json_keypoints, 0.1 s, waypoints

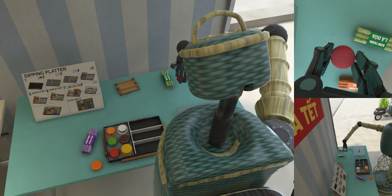R 843 -181 913, 1 0 -100, 100 2 1, 54. Base. Camera -292 244 2039, 66 -12 -74, -21 -98 -3
{"arm": {"points": [841.8, -181.9, 1033.0, 806.0, -182.3, 912.6, 880.4, -180.5, 913.5]}, "base": [0.0, 0.0, 0.000]}

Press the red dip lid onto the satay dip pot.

{"arm": {"points": [823.0, -155.2, 1047.8, 790.8, -156.0, 927.7, 855.7, -154.5, 927.8]}, "base": [0.1, 0.0, 0.000]}
